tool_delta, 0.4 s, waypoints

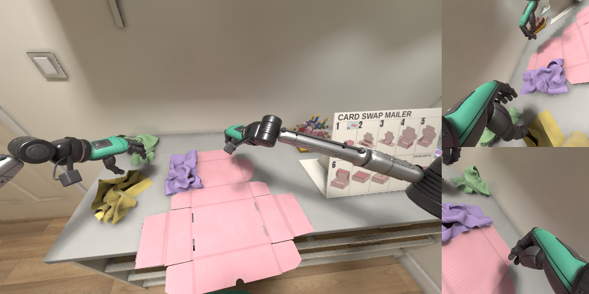R 45 380 425, -5 97 22, -52 -21 83, 0, tips 12 69 112, 21 44 123, 4 41 120, -13 51 122, -27 53 109. L -295 376 341, 4 96 26, -66 22 -72, 65, tips 15 -7 124, 21 -87 125, 4 -87 125, -13 -87 122, -28 -89 109. Base. Head -6 33. Camera 489, 1 66 75, 100 -1 0

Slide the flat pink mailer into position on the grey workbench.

R500500500t506506497i499487494m500500501l500500500 L533479512488502466502t500501500i500499500m500499500r500499500l500498500 B500500500 E501500
